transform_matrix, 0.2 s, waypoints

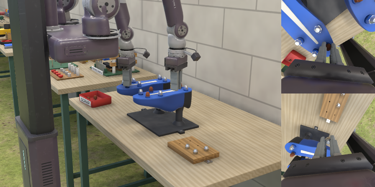R 358 -210 234, 0 0 -100, -87 -49 0, 16. L 286 69 192, 0 0 -100, -73 -69 0, 16. Base. Camera -439 -1363 641, 46 84 -30, 87 -49 -1
right matrix: 0.489 -0.872 0.001 0.358 -0.872 -0.489 0.003 -0.210 -0.003 -0.003 -1.000 0.234; gripper: 0.016
left matrix: 0.687 -0.727 0.002 0.286 -0.727 -0.687 -0.001 0.069 0.002 -0.001 -1.000 0.192; gripper: 0.016
base: 0.000 0.000 0.000

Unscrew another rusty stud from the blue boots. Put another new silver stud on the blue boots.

right matrix: 0.490 -0.872 0.001 0.358 -0.872 -0.490 0.003 -0.210 -0.002 -0.002 -1.000 0.234; gripper: 0.012
left matrix: 0.688 -0.726 0.002 0.285 -0.726 -0.688 -0.001 0.069 0.002 -0.001 -1.000 0.191; gripper: 0.000
